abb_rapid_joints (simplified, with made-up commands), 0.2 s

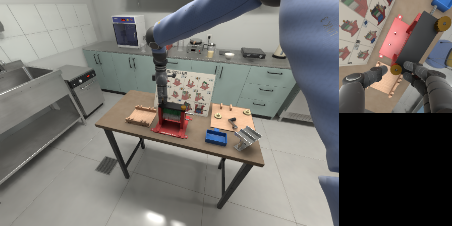R joints 122 3 -129 84 -57 35 -20, 847 73 192, 0 0 -100, -99 -17 0, 39, tips 0 -32 176, 15 30 178, -15 31 178. Torso joints 682. Base. Head 2 39. Camera 143 1 649, 77 3 -63, 4 -100 0
MoveAbsJ [121.9,3.2,-128.8,83.6,-56.7,35.0,-19.7], v10, fine, tool0;
g_MoveTo 39.5;
Set_thumb [0.0,-31.7,176.2];
Set_index [15.2,30.0,178.0];
Set_middle [-15.2,30.6,177.7];
Set_torso [682.4];
Set_base [0.0,0.0,0.0];
Set_head [2.1,39.0];

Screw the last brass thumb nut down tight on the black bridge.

MoveAbsJ [124.4,1.5,-133.5,84.7,-50.3,37.4,-41.8], v100, fine, tool0;
g_MoveTo 39.6;
Set_thumb [0.0,-31.8,176.2];
Set_index [15.2,30.1,178.0];
Set_middle [-15.2,31.1,177.6];
Set_torso [683.3];
